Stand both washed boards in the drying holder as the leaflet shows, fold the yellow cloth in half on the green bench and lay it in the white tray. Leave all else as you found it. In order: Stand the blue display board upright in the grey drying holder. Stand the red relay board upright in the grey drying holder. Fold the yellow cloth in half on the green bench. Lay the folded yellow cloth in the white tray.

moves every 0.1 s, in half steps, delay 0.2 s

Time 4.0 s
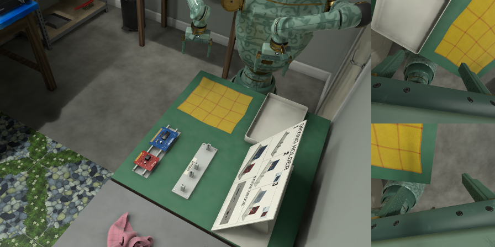C549 R523724555500600500401500514110e496632612 L599708507501600500401501515110e670638514

hold
B499499500
B497495501
B494490501
R498500503 L498498503 B491486502
B488481503
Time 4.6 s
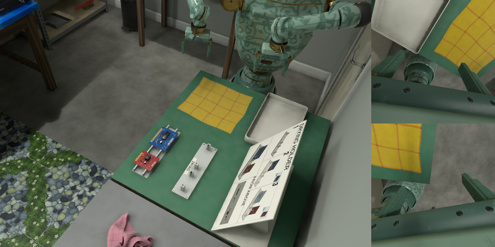C549 R522723556500600500401500514110e495632612 L599708508500600500401500515110e669638514

B485477503
B482473504
B480469504
B479466505
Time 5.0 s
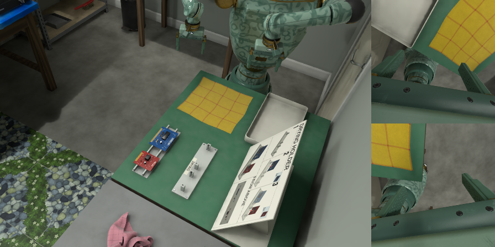C549 R515724562500600500401500513110e489632617 L592708515500600500401500515110e663638521

B477463505
B475461506
B475460506
B474459505
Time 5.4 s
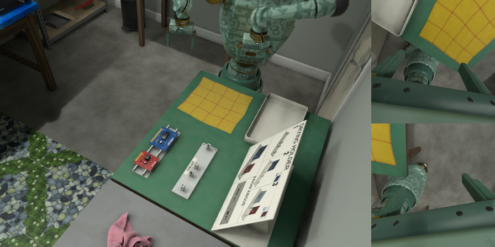C549 R502724572500600500401500512110e476632627 L580708526500600500401500513110e652638532

B474459505
B474460506
B475461506
B476462505
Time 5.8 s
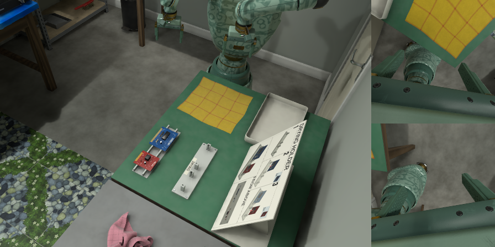C549 R487724583501600500401500510110e460632637 L566708538501600500401501511110e638638546

B478464505
B479467505
B481471504
B484475503
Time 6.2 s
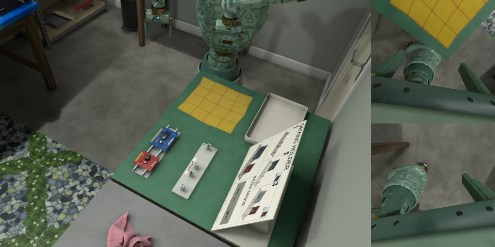C549 R474724593501600500400501509110e446632647 L553708550501600500400501510110e625638558

L503500500 B487478503
B489483503
B492488502
B495493501
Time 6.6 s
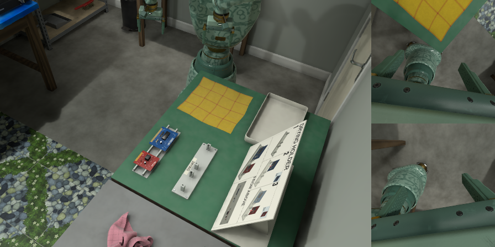C549 R465724600501600500400501508110e436632654 L544708557501600500400501509110e615638567

B498496501
B500495502
B501490506
B502484510
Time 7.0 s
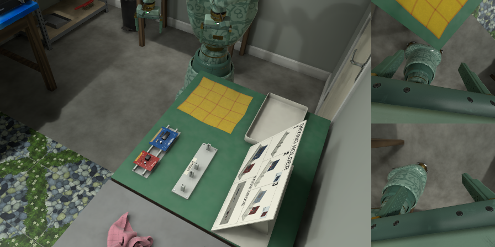C549 R463723601500600500400500507110e432632656 L542708559501600500400501508110e612638570

B503478515
B504472519
B504466522
B505461525
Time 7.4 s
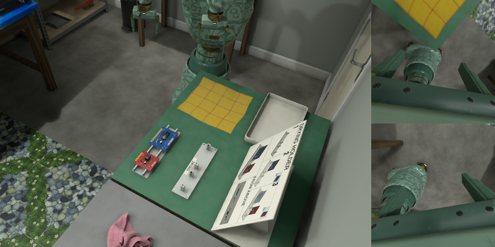C549 R457723597500600500400500504110e426632652 L538708558500600500400500505110e609638571

B506456528
B507452531
B507448534
B507445536
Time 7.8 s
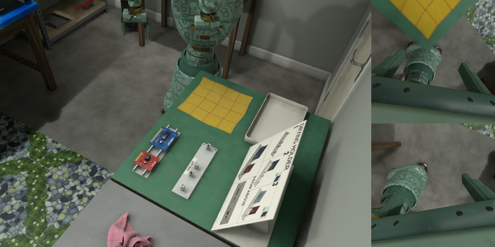C549 R446723589500600500400500496110e411632641 L530708555500600500400500497110e599638573

B508443537
B508441538
B508440538
B508440539
